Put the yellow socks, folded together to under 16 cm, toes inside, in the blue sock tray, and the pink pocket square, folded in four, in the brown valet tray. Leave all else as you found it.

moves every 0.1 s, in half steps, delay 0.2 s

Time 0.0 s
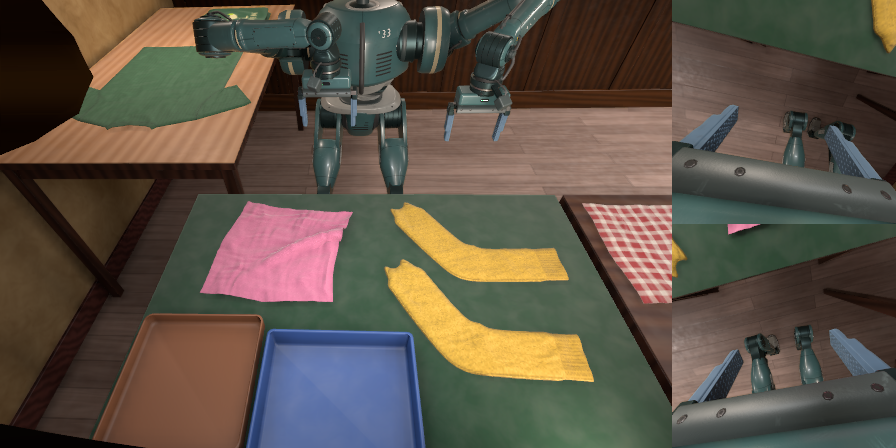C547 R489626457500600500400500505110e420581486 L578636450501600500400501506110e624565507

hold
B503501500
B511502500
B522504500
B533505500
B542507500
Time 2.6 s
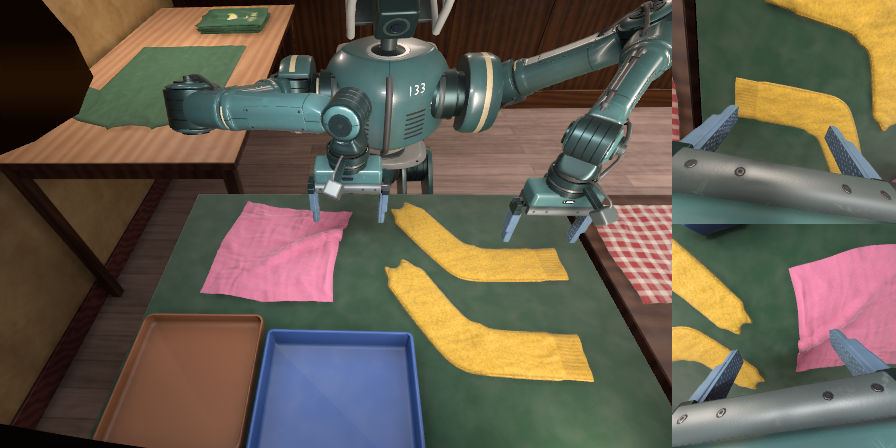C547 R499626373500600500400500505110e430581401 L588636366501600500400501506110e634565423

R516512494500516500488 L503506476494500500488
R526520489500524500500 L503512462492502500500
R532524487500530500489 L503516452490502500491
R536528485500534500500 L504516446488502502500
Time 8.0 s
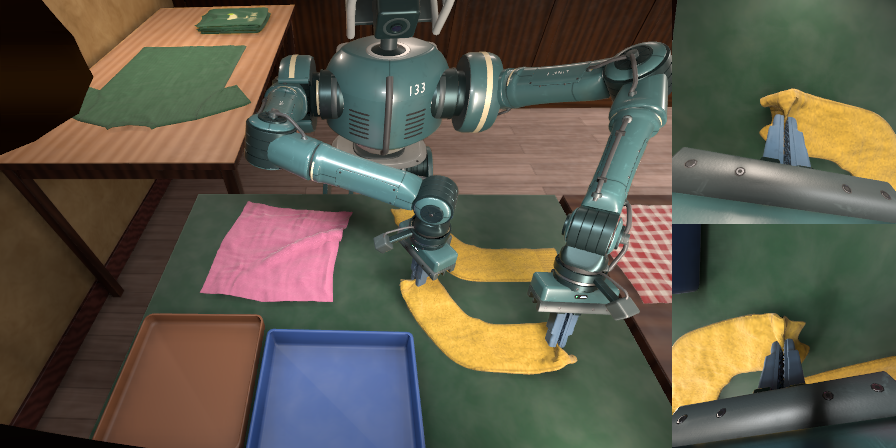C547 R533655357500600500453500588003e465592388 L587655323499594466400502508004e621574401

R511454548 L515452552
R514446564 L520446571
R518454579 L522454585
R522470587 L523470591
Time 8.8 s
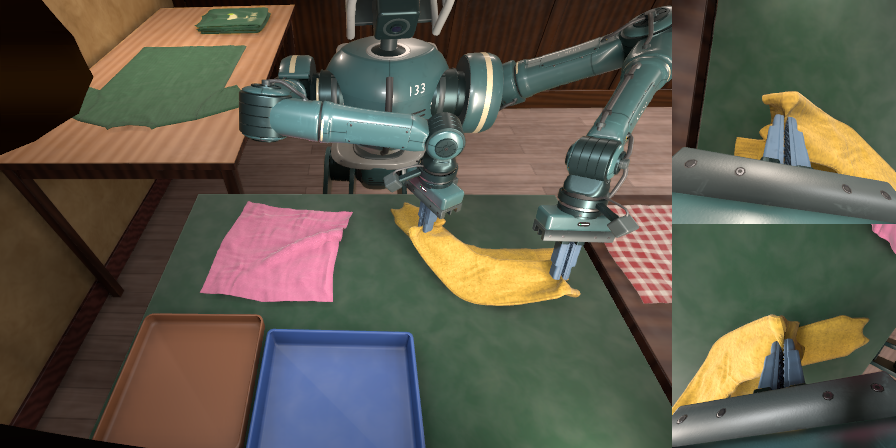C547 R539642383500600499453500588003e464580392 L594642350499594465400502508004e637568424

R516546566500494500500 L520548573500494500500
R514550560500494500500e526506499 L518550567500496500500
R513550552502496500500 L514550556500496500500
R509546542502496500500 L513546544
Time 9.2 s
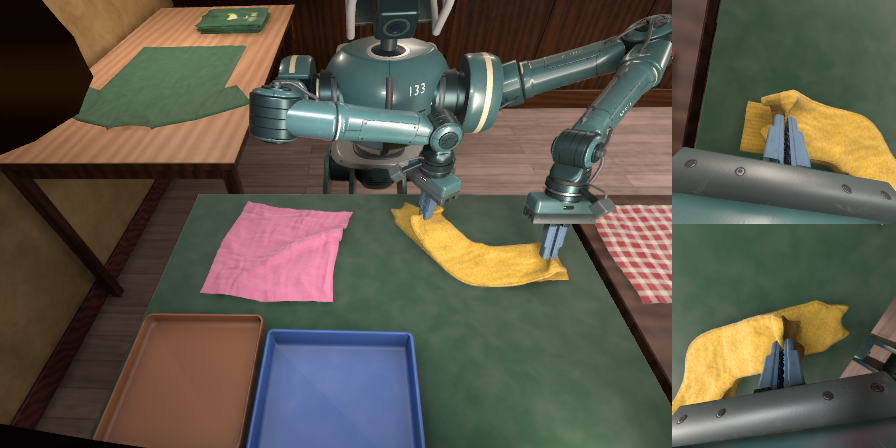C547 R543651398500600499449500586003e468581391 L598651367499594465400501505004e647575436

R505538528 L507538530
R504530516 L505530518
R502518506 L502518508
L500506502502498500500
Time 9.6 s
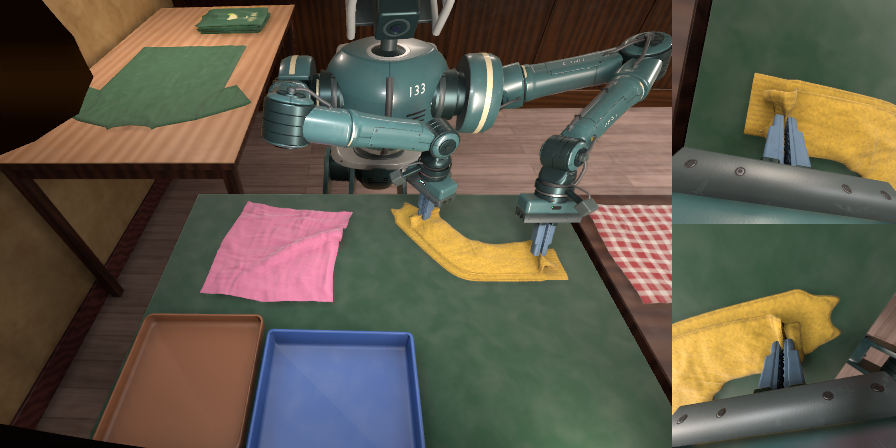C547 R545660406500600500448500585003e473583391 L600660375500594465400501504004e653585443

L500500500
hold
R500500500500500500510 L502500500500500500509
R498500502500500500509 L504500500
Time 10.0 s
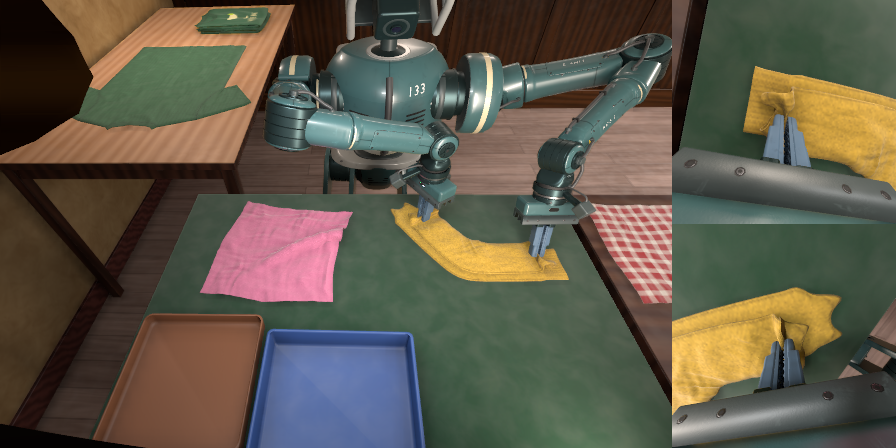C547 R545661407500600500448500585003e474584391 L600661376500594466400501503004e653586443

R496500508500500500517 L508500500500500500521
R496500510 L512500498
R494498510498500500525 L514500498500500500517
R494496510 L514496498
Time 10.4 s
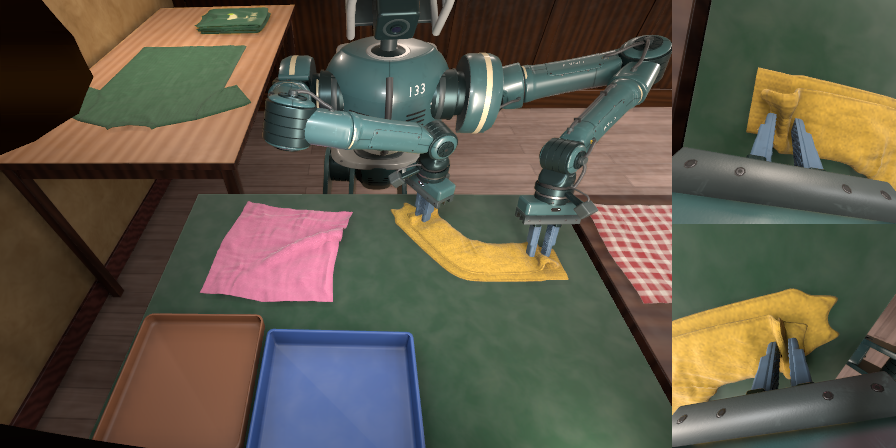C547 R544661408500600500448500585018e474584391 L601661376500594466400501503025e654587444

R494490512500500500518 L514488500500500500516
R496470506502498500500 L512468500
R500444496502496498503 L510440500
R511446472506490494500 L508432500
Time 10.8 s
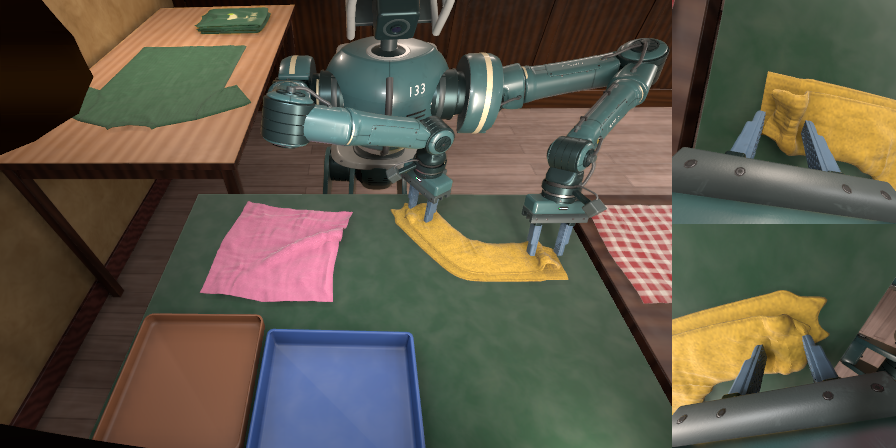C547 R543659410500600500447500585049e473583391 L604659376500594466400501503050e655590447

R524470445510480490500 L506444500
R534488423514472486500 L506456500
R536496419514470484500 L506460500
R536496419514472484500 L506460500
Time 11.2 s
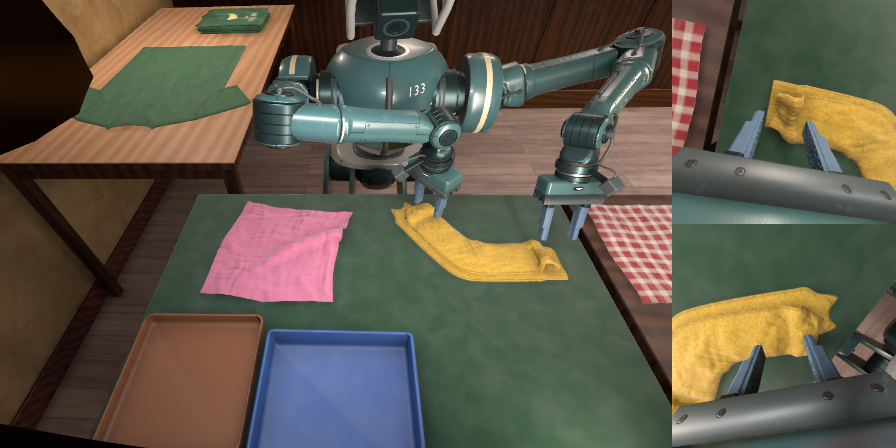C547 R546650402505600506438498579050e469583391 L606647376500594466400501503050e654586451

R536496419514472484500 L504460498
R534496419512472486500 L504462500
R534496423512472486500 L506464500
R528496437510476488500 L504468500
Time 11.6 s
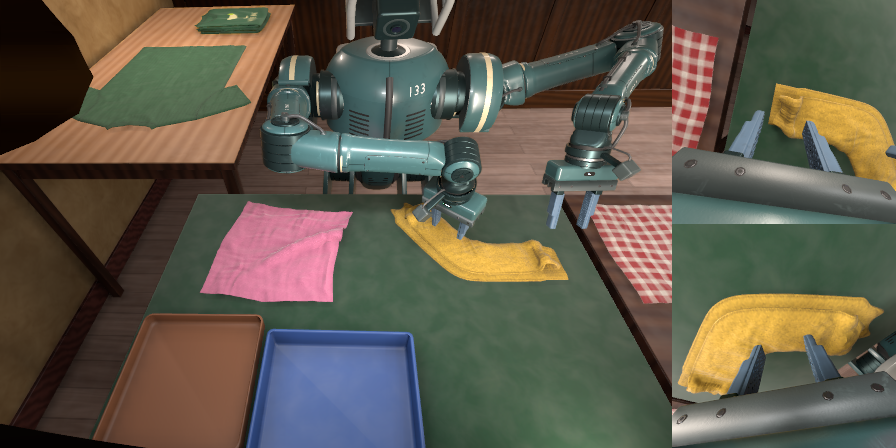C547 R554649384513597520423498564050e471594388 L607638376500594466400501503050e654583453

R519498455506484490500 L502478500
R511498472502490494500 L502486500
R506500488
hold
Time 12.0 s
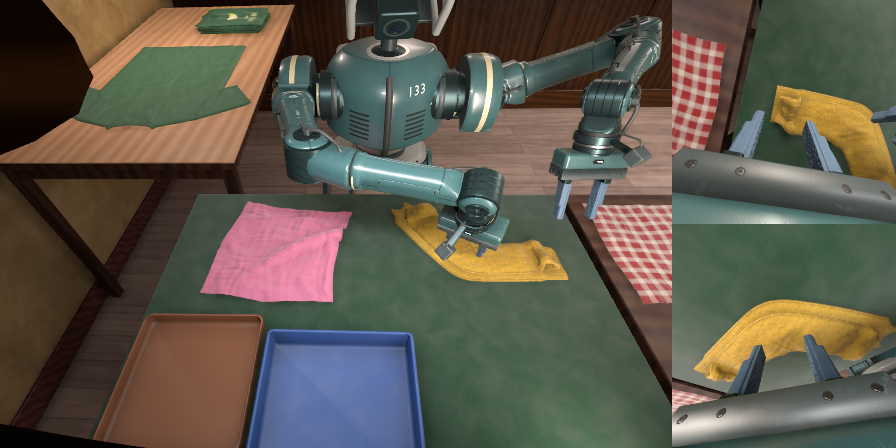C547 R559648372517594529414500551050e481600388 L608632376500594466400501503050e653581454

R500500500
hold
R498514498500504500500
R496534494500508500500
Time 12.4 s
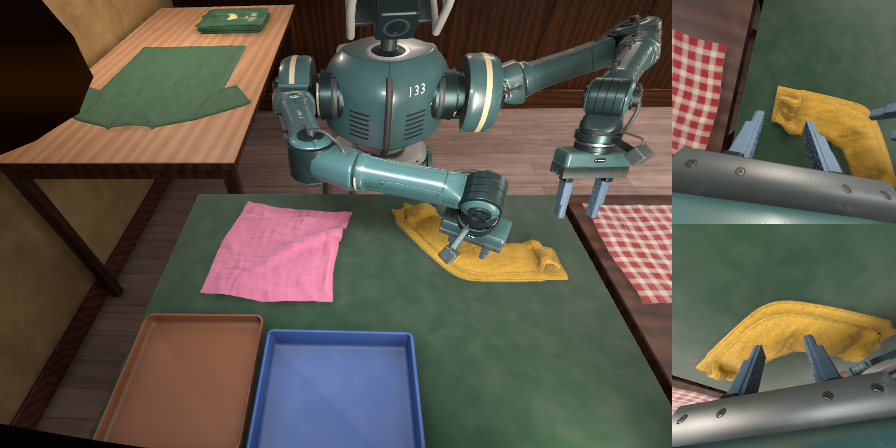C547 R560648372517594529413500550050e482600388 L608632376500594466400501503050e653581455

R494550492500508500500
R492554494500508500500
R494548496500506500500
R498536498
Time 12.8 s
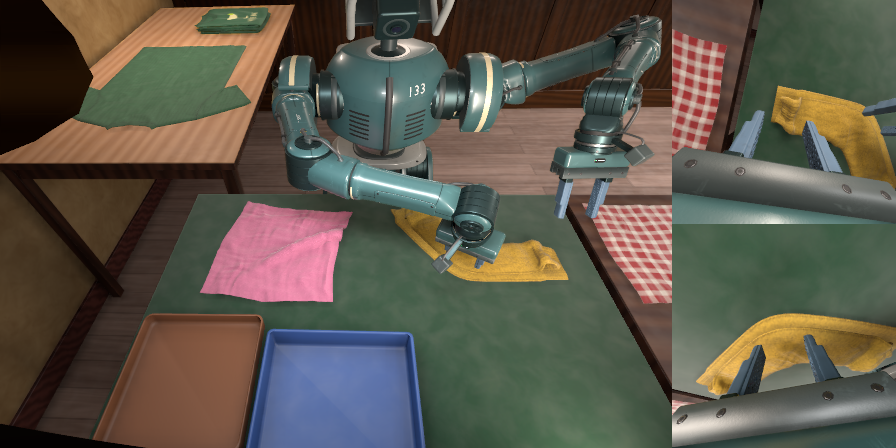C547 R559656370519594528416500554050e481604388 L608632376500594466400501503050e653581455

R500522500
hold
hold
R500506500500500500460
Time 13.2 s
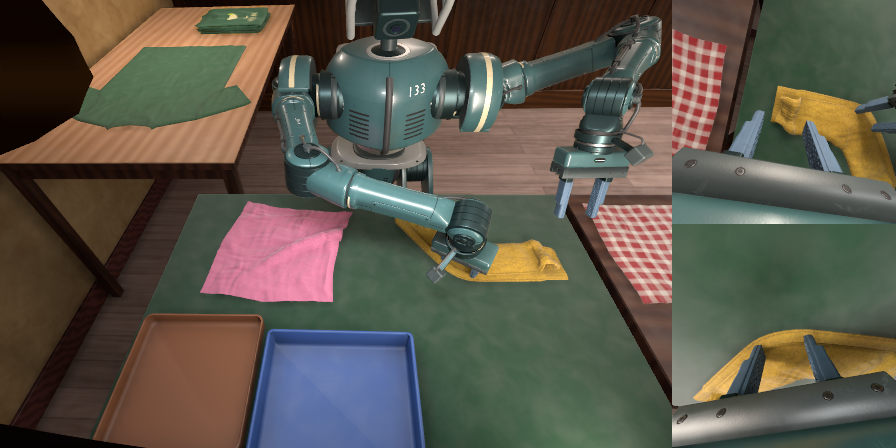C547 R558662370519594528417500556050e480608387 L608631376500594466400501503050e653581455

R500506500500500500490
R502504498500502500490
R502506498500500500490
R500506500500500500490
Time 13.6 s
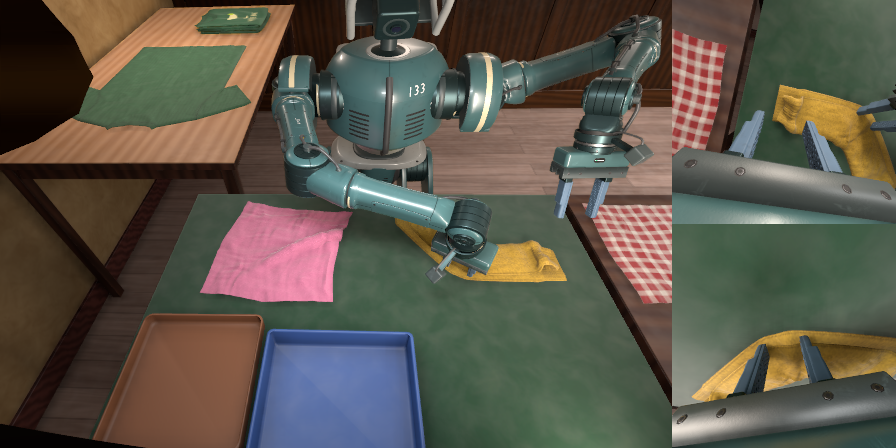C547 R558662370519594528417500556040e480608387 L608632376500594466400501503050e653581455

R500506500500500500490
R500504500500500500490
R502506500500500500490
R502506498498500500491
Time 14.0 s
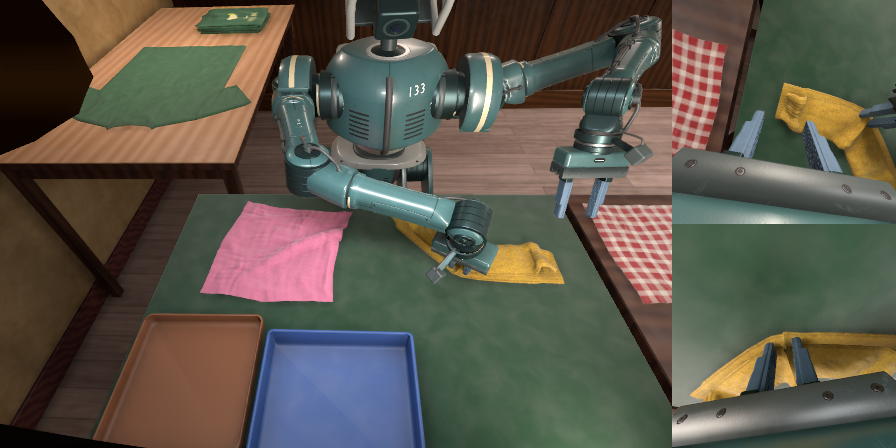C547 R558662370519594529417500556019e480608387 L608632376500594466400501503050e653581455

R500506500498500500494
R500504500500500500495
hold
hold
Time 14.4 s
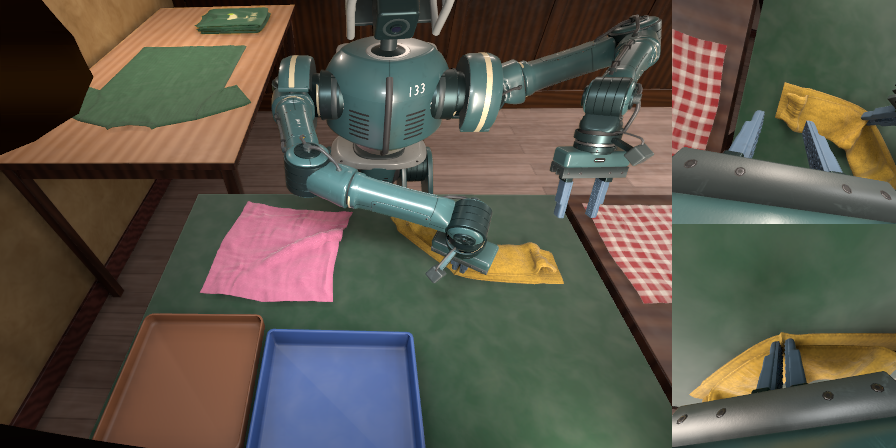C547 R558662370519594528417500556005e480607387 L608632376500594466400501503050e653581455

R498482496496506500500e490478500
R494456492494510502490
R488422490490516504500
R484402488488520506500
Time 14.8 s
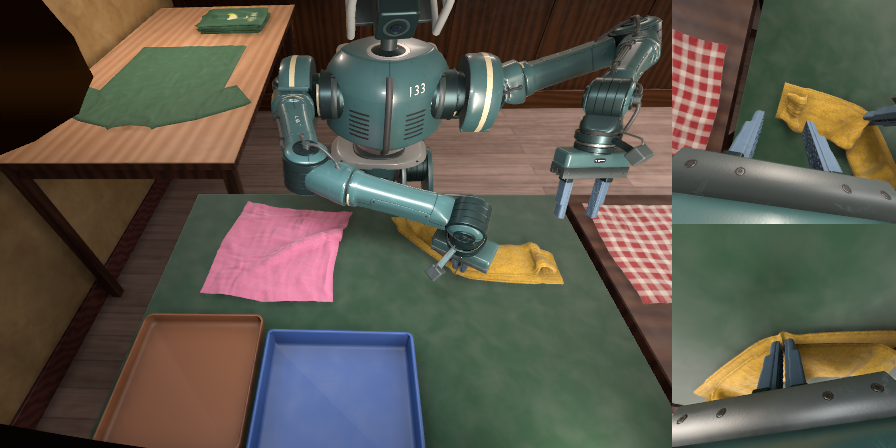C547 R558659369520595526419501558004e479606387 L608632376500594466400501503050e653581455

R482392485486524506500
R482390485486524506500
R482390483486524508500
R480392483486524508500
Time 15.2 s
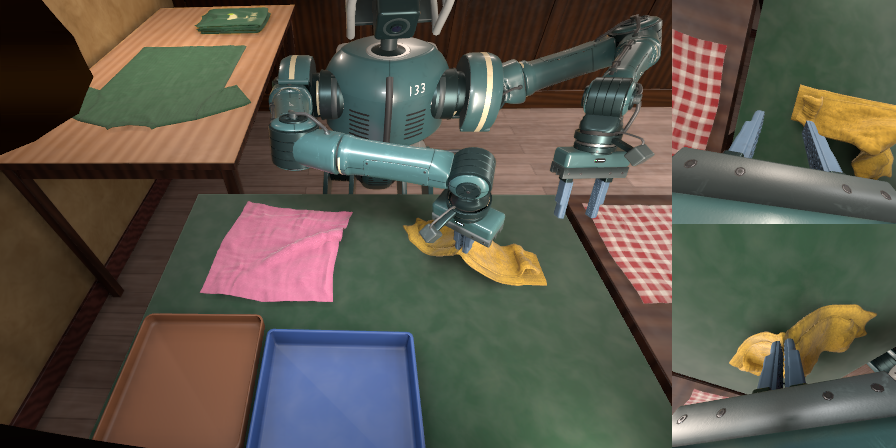C547 R555639367519597514429504570004e475593388 L608632376500594466400501503050e653581455

R477396481484524508500
R467398473484526506500
R459406465482528505500
R451412457482530507500
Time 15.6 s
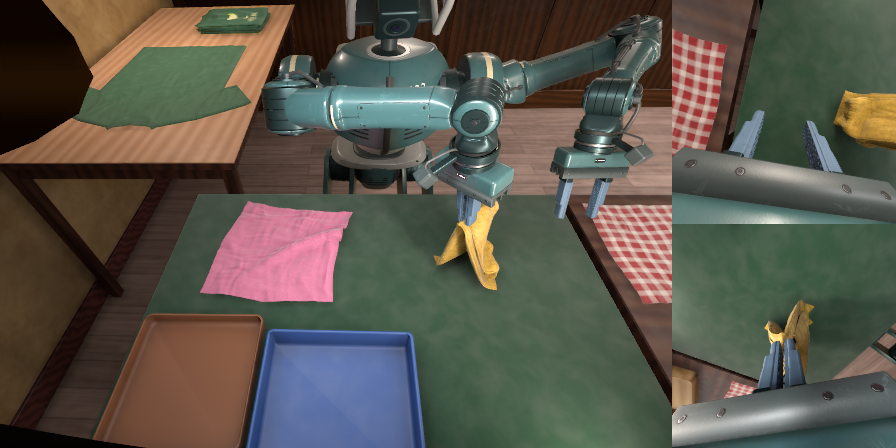C547 R550616363515599499442509581004e474578393 L608632376500594466400501503050e653581455

R443420452482530509500
R439426448480530509500
R434432444480530507500
R430440440480530507500
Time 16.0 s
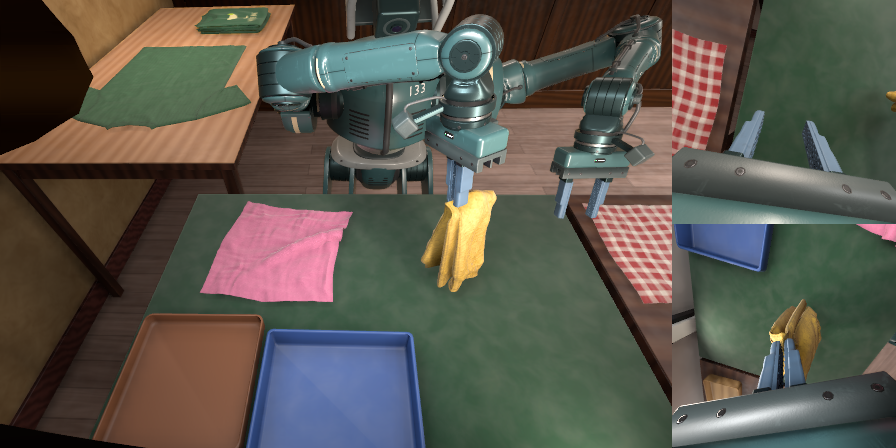C547 R539597353507598483460518590004e473568398 L608632376500594466400501503050e653581455

R424456436482528507500
R420474434482526507500
R416492430484526508500
R416504428486524506500
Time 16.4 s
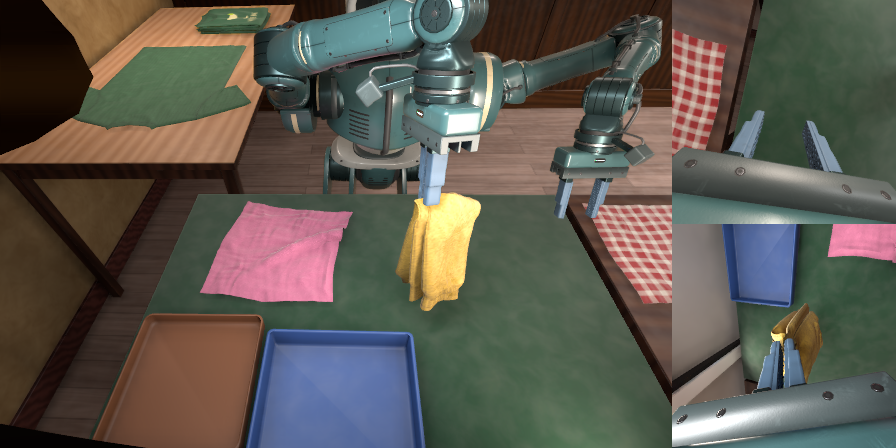C547 R523586340497595469478529593004e472563402 L608632376500594466400501503050e653581455

R418512428486522506500
R416512430486520506500
R418512432486520506500
R424512436486520506500
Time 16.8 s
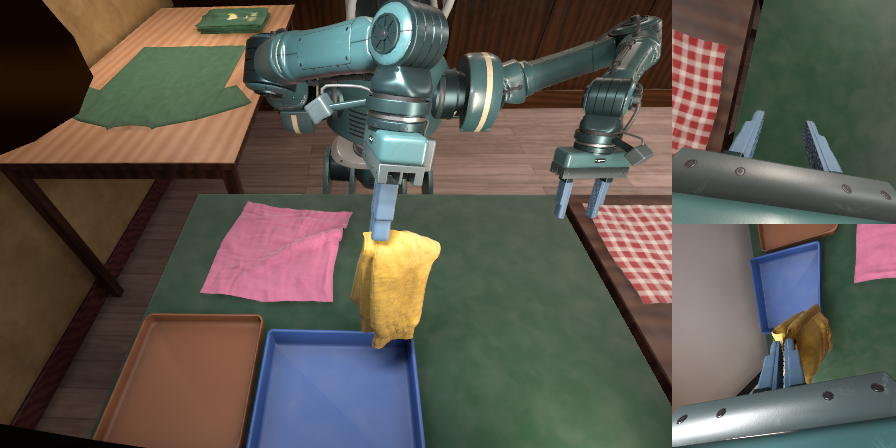C547 R505587324487591461492538592004e468564400 L608632376500594466400501503050e653581455

R439510448490516506500
R459504465492510504500
R480502483 L500500500
hold
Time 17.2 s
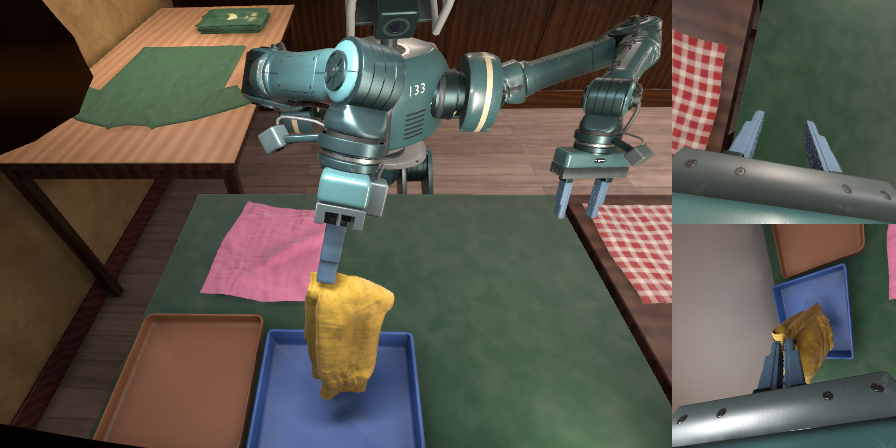C547 R491589312478587456502546589004e467568398 L608632376500594466400501503050e653581455

hold
hold
hold
hold
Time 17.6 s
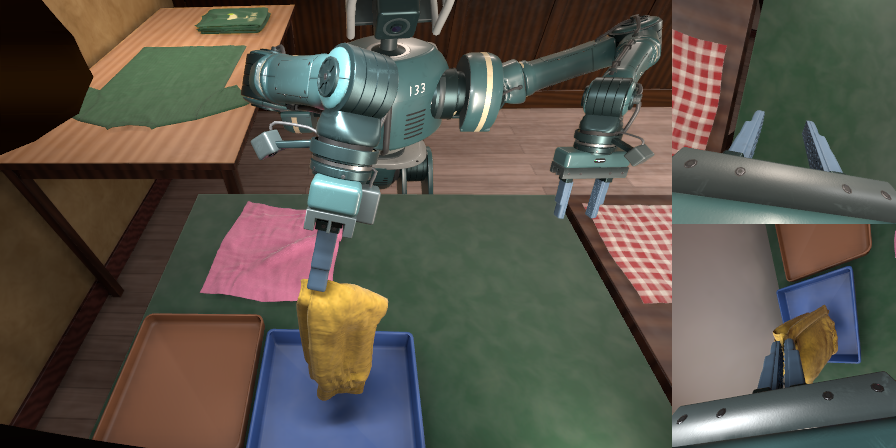C547 R489589311478586455503547588004e467569397 L608632376500594466400501503050e653581455

hold
hold
hold
R500520500500502500500
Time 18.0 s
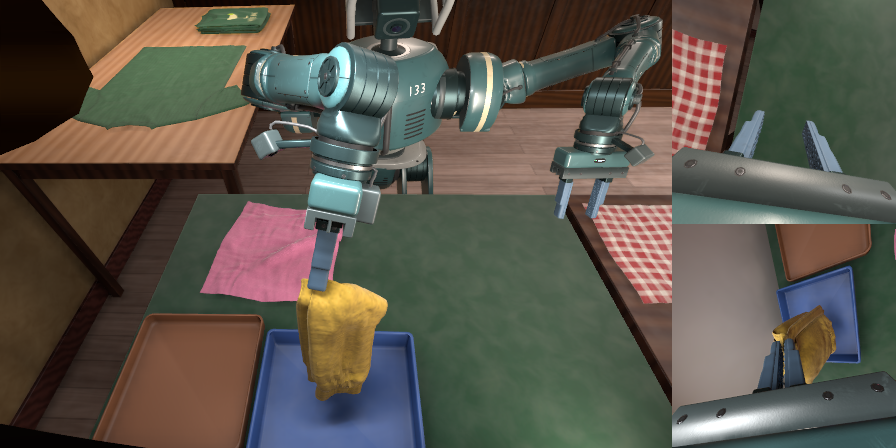C547 R489589311478586455503547588004e467569397 L608632376500594466400501503050e653581455

R498542500502502498500
R494560496504502498500
R496566494504502498500e482514489
R498568486504502500500e494522490
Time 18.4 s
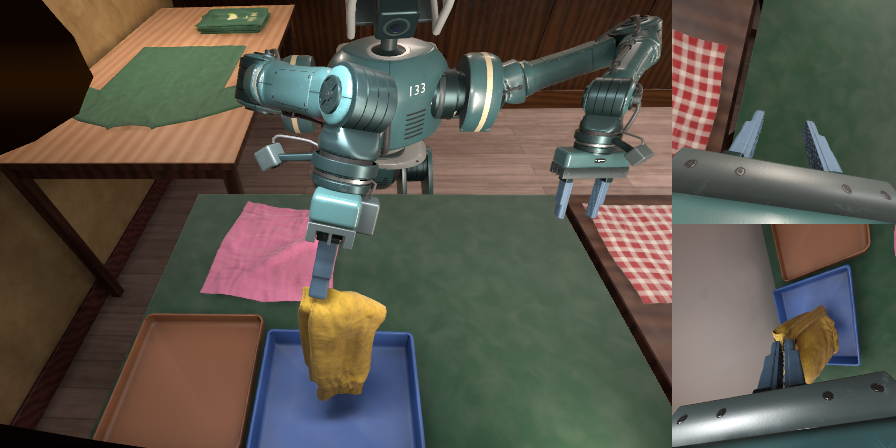C547 R489595311478587456504546589004e465570397 L608632376500594466400501503050e653581455

R499564476
R497558462498500500500
R497550460496500500500
R498544484
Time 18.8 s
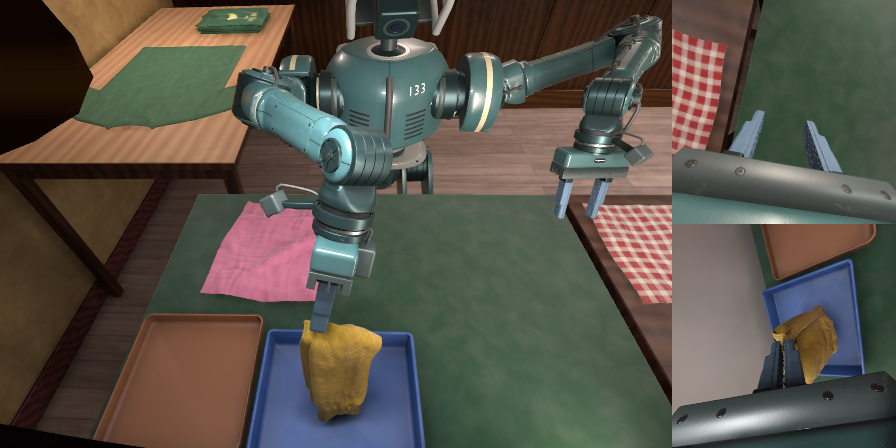C547 R488609307477588458505544590004e463575394 L608632376500594466400501503050e653581455

R502538514500500500500
R501528542504502500500
R502522560508502498500
R504526564510500498500
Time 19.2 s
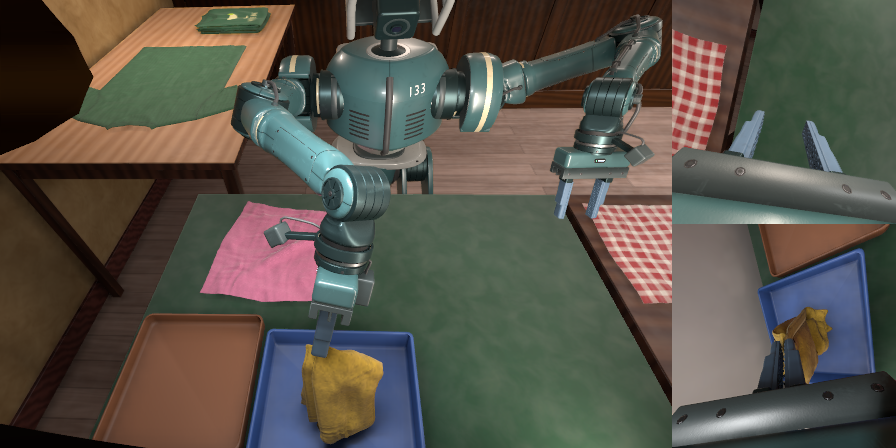C547 R488618305477587457504545589004e462580392 L608632376500594466400501503050e653581455

R504532560510500498500
R503542552512500498500
R501548540512500498500
R500546500512502500500
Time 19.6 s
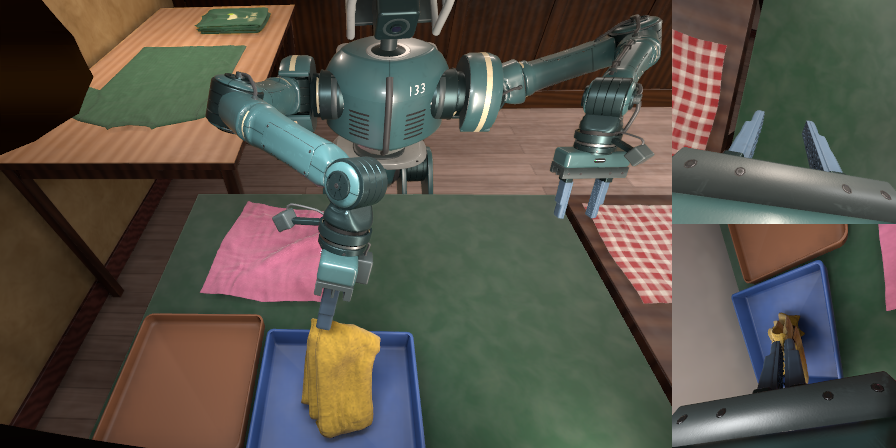C547 R489625318478590463505539592004e451577395 L608632376500594466400501503050e653581455

R499540460508502500500
R500538442504500500500
R496540442
R496544446496500500500
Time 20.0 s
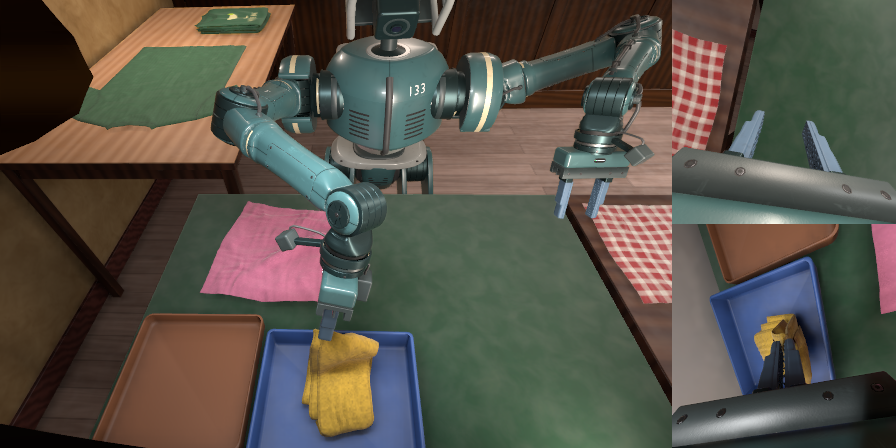C547 R489634316478593470505532595004e452582392 L608632376500594466400501503050e653581455

R497546448
R497546456496500502500
R497542464496500502500
R499538472
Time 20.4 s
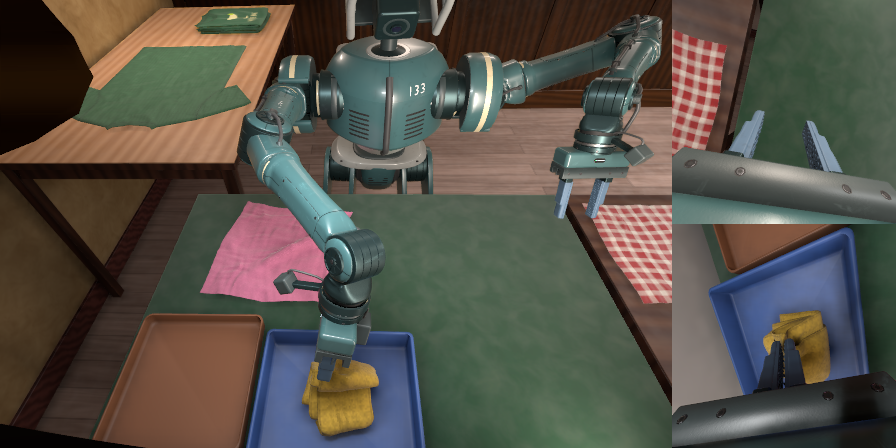C547 R488644305478593469505533594004e462591388 L608632376500594466400501503050e653581455

R499530480
R500518490
hold
hold
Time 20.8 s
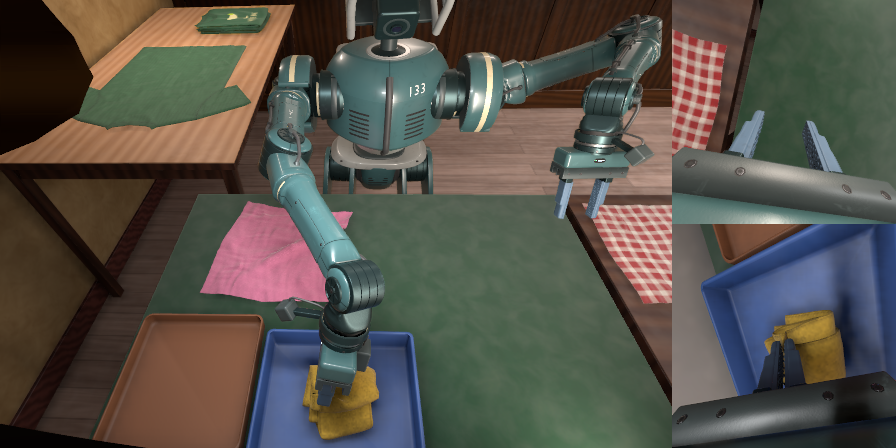C547 R488651300477592468505534594004e470599387 L608632376500594466400501503050e653581455

hold
R498500498500500500510
R498500494500500500512
R500500494
R500496492500500500510
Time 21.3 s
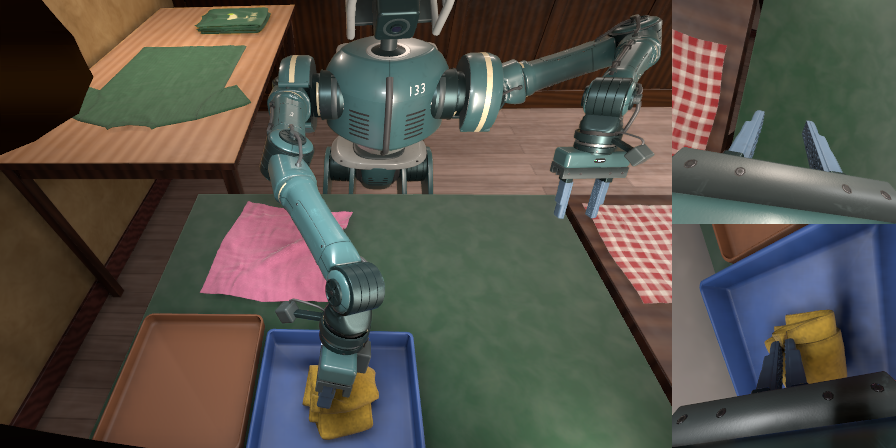C547 R488651299477592467505534594011e471600387 L608632376500594466400501503050e653581455

R498486486496500500500
R501474480492498500507
R507456482490498496500
R516442492490496492506
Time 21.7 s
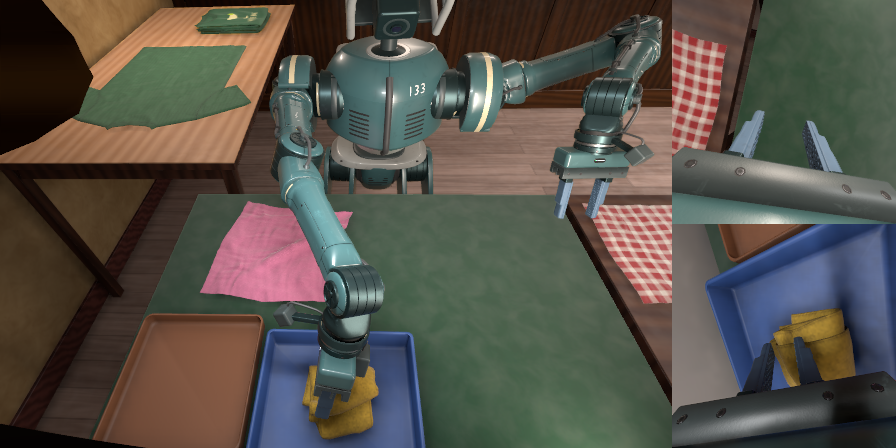C547 R488650297478592467505535593026e476602387 L608632376500594466400501503050e653581455

R528434511492494486500
R537432525497492482500
R533444527500492484500
R525460521500494486500
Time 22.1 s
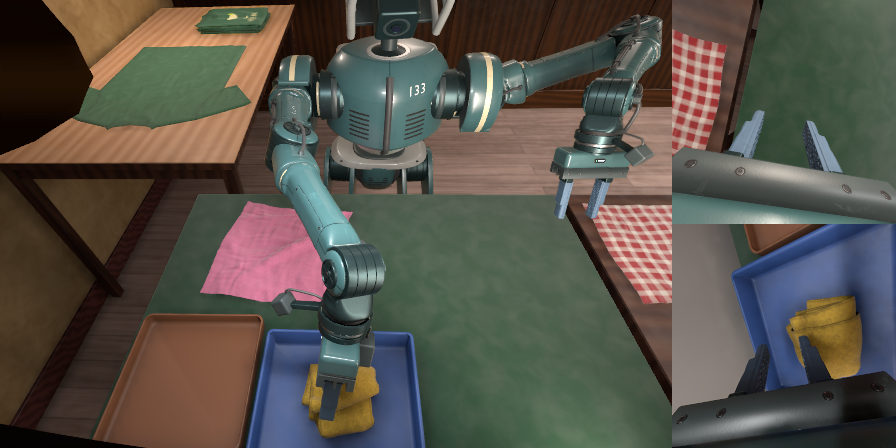C547 R491639296484590460505541591038e471595388 L608632376500594466400501503050e653581455

R514480510
R504492502500500498503
hold
R500502500
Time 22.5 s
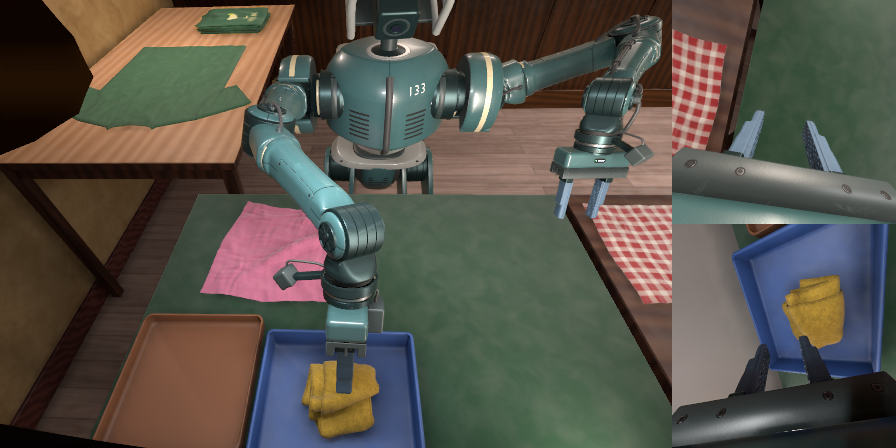C547 R496629300495591459505541591038e464588389 L608632376500594466400501503050e653581455

hold
hold
hold
hold
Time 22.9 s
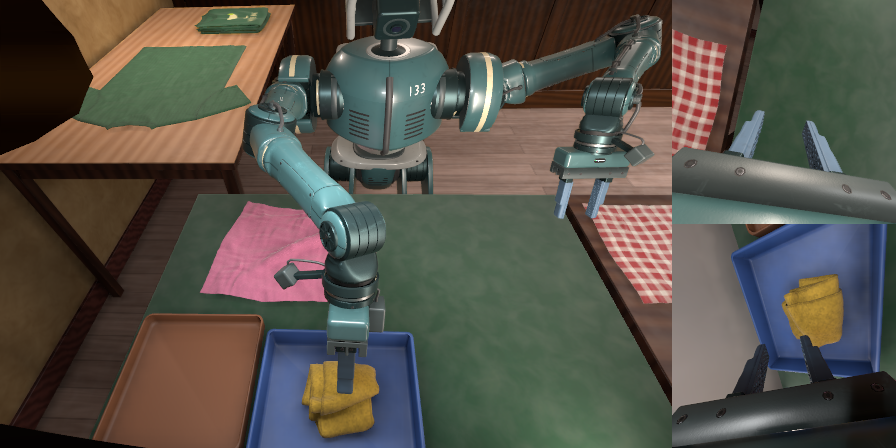C547 R496630300494591459505541591041e465588389 L608632376500594466400501503050e653581455

hold
hold
R498500498
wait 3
R498502514502492500500 L498506502500498506500
R495504532506484500500 L494510504502494514500
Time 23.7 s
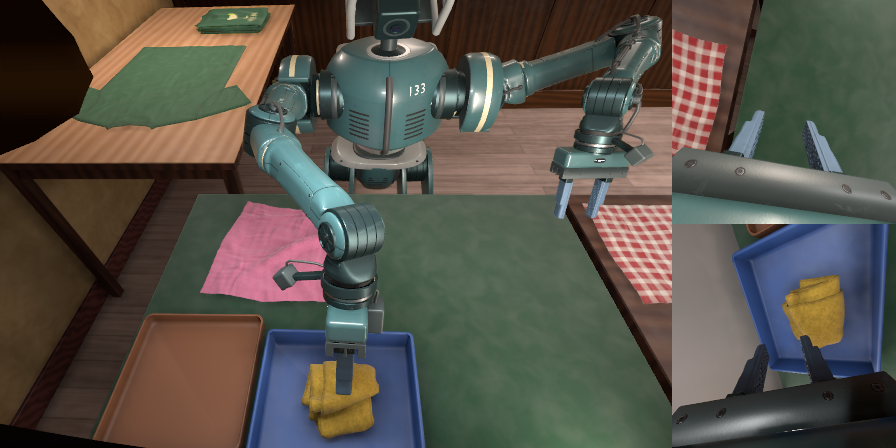C547 R496630300494591459505541591041e465588389 L608632376500594466400501503050e653581455

R489504548508476502500 L484516506503492524500
R486506560510468502503 L476520505507492532503
R484508566510464502500 L470522505507492534500
R484510568512464502500e431490522 L464522505507494534500
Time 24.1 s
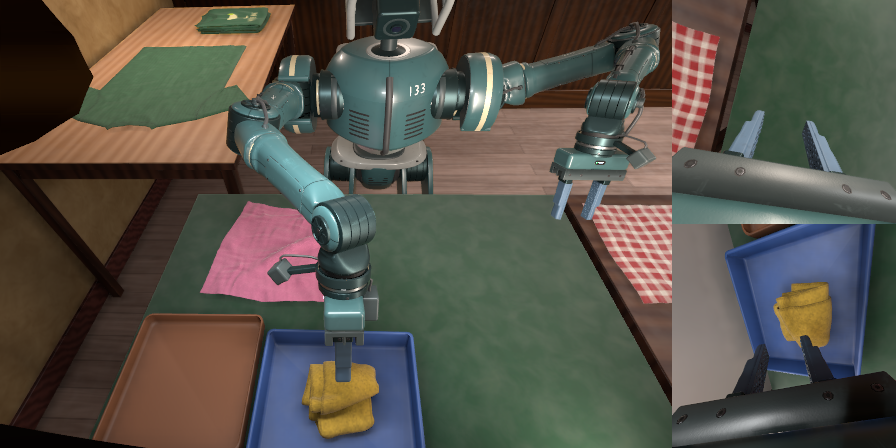C547 R495630306498592462494538592041e456586390 L606634376492594467400491499050e655587455

R484508568512464502500e441490522 L452520505509498534500
R484508568512464504500 L444518504511502536500
R484508568512464504500 L436516504511506534500
R484508568512466502503 L428512506511510532500
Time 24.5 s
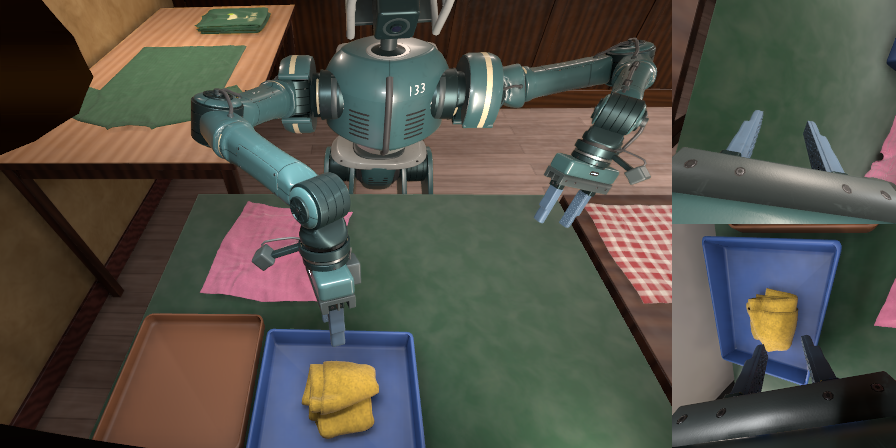C547 R492632320505595469469531590044e440584395 L598638377469591472406466494053e657595455

R484508568512466502500 L418508510513514532500e496624440
R486508566512464504500 L412502511513520528503e480634423
R486508566512464504500 L406498515511524522500e464618415
R484508568512464502503 L401494521511528518500
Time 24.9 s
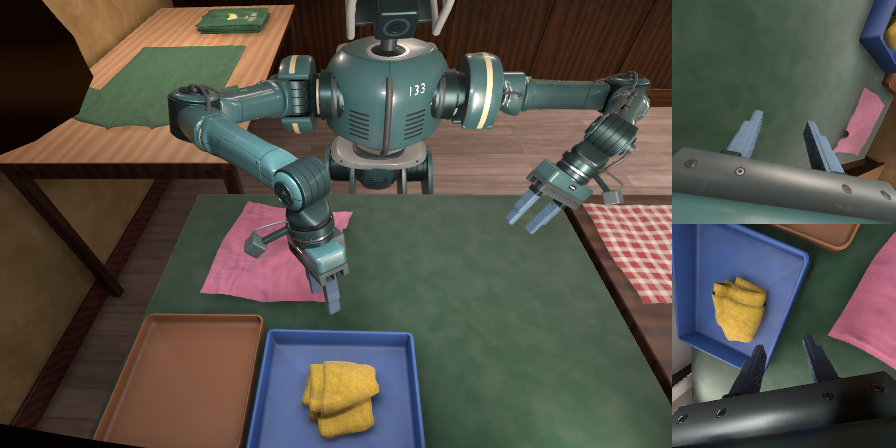C547 R488634335509597479446523581047e429584400 L582641379445582483417444496053e657613446

R484508568512466502500 L401492527510532514500
R484508568512466504500 L403488531510534510500
R486508568512464504500 L409488537508536502500
R484508566512464502500 L417490542504536496500
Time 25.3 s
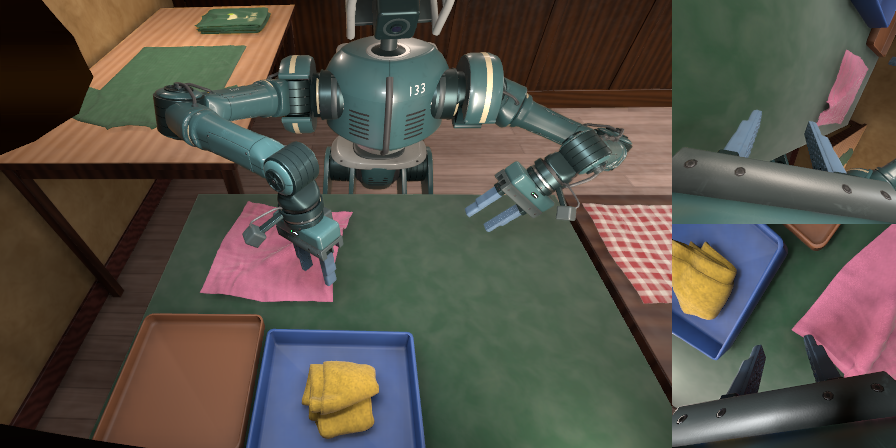C547 R485635349511599489426515565050e422586405 L562640383433574502426433507056e648634428

R484508566512466502500 L429492544502536492500
R484508566512466504503e479500519 L439494544500534488500
R486506568512464504500 L447496545498532484500
R486506568512464502500 L453498545497530480503
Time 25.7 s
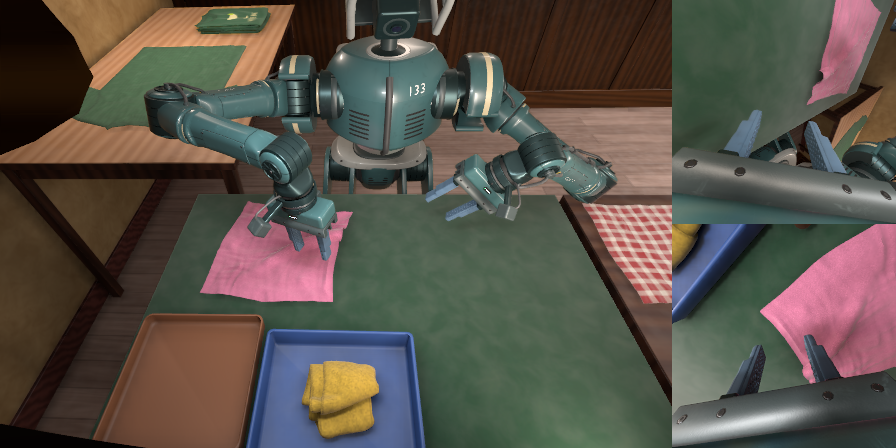C547 R481637364510600500411509544050e415588409 L544638392438575522429434524056e633639409

R484508568512464502500 L463502541495526478500
R484508566512466504503 L471504537493524476500e445462452
R486508566512466504500 L479506535493524474500e451446457
R486508566512464502500 L481508533493522472500e451440459
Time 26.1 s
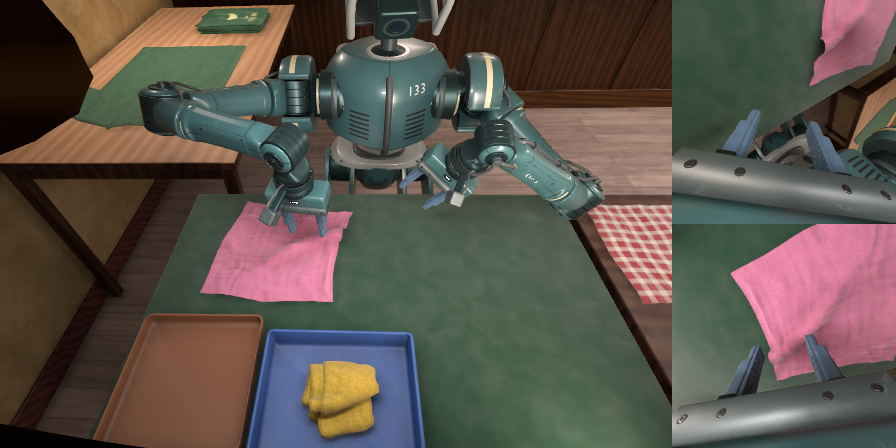C547 R478638378506599510402504519053e411589413 L534637401456584532427445542059e618636395

R484508568512464502500 L485510530491520472500e453438465
R484506568510466504500 L493510524489518472500e453434473
R486506568510466504500 L499510522487516470500e455432477
R486506566512464502504 L499512520487514470500e451430481
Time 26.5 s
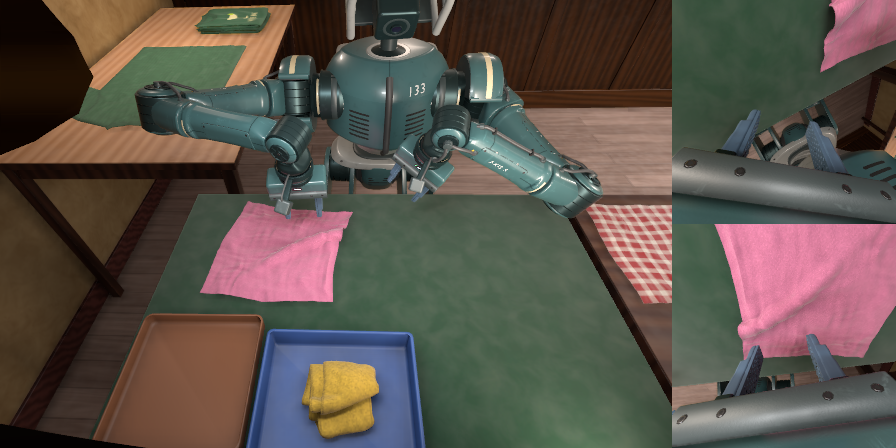C547 R474640393499598519400501492056e408590417 L529639408480592532426464557059e607623386

R484506564512466502500 L501512518487512472500
R486506560510468502500 L504510514487512474500e456438491
R489506548508474502500 L506508510489510478500e468442495
R491504532506482502500 L504504504492504486500e480460499
